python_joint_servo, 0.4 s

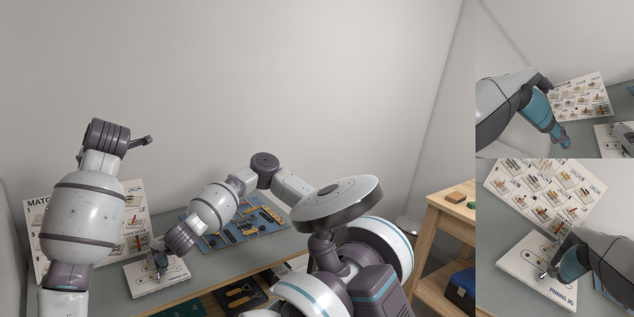R joints 142 2 -98 105 63 -96 114, 656 238 50, 10 -2 -99, 98 -18 10, 0, tips 21 44 153, 25 69 155, 9 55 79. L joints 144 68 -54 106 82 -96 38, 659 397 449, 24 -8 -97, -97 -4 -24, 119, tips 22 14 152, 30 -130 154, 6 -130 154. Torso joints 271. Base. Camera -164 690 884, 64 -65 -40, -70 -71 3
right.servo_j([2.473, 0.032, -1.717, 1.838, 1.101, -1.671, 1.981])
right.gripper.move(0.000)
right.move_thumb(0.021, 0.044, 0.153)
right.move_index(0.025, 0.069, 0.155)
right.move_middle(0.009, 0.055, 0.079)
left.servo_j([2.519, 1.185, -0.942, 1.847, 1.427, -1.681, 0.666])
left.gripper.move(0.119)
left.move_thumb(0.022, 0.014, 0.152)
left.move_index(0.030, -0.130, 0.154)
left.move_middle(0.006, -0.130, 0.154)
torso.move(0.271)
base.move(0.000, 0.000, 0.000)

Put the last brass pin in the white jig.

right.gripper.move(0.006)
right.move_thumb(0.021, 0.039, 0.153)
right.move_index(0.024, 0.076, 0.155)
right.move_middle(0.009, 0.054, 0.089)
